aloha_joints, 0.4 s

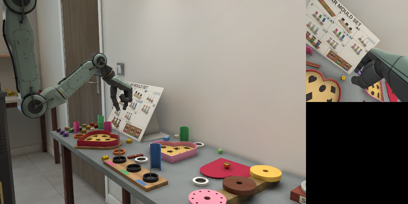R joints 20 -2 129 -3 -90 1, 494 -149 992, -2 -3 -100, 92 -39 -1, 5, tips 20 39 149, 21 74 150, 8 52 89, -13 49 80. Torso joints 745. Base. Camera -575 -1049 1262, 82 55 -17, 55 -83 -1
[0.357, -0.042, 2.247, -0.056, -1.571, 0.011, 0.04, 0.020, 0.039, 0.149, 0.021, 0.074, 0.150, 0.008, 0.052, 0.089, -0.013, 0.049, 0.080, 0.745, 0.000, 0.000, 0.000]

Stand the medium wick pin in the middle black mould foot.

[0.099, 0.078, 2.132, -0.178, -1.587, 0.067, 0.04, 0.020, 0.039, 0.149, 0.021, 0.074, 0.150, 0.008, 0.052, 0.089, -0.013, 0.049, 0.080, 0.745, 0.000, 0.000, 0.000]
